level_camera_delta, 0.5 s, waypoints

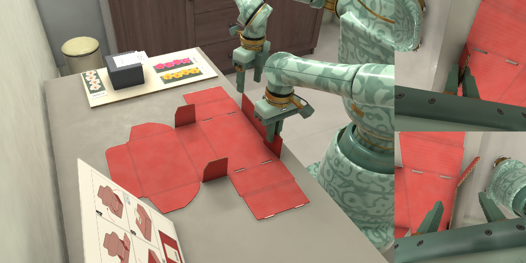R 136 589 893, -1 100 -1, 71 2 70, 68. L 186 650 723, 0 100 0, -89 -1 -46, 9. Base. Camera 703, -2 66 76, 100 3 0

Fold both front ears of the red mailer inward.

R533551543501550499486 L500500500500500500497 B500500500
